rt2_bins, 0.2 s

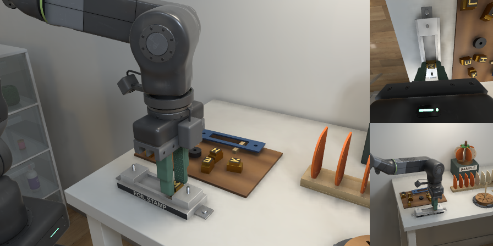R 539 -41 838, -1 0 -100, 33 95 0, 25. Camera 688 -443 1144, -27 86 -43, 96 28 -4

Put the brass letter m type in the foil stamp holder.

0 128 128 128 128 128 128 181
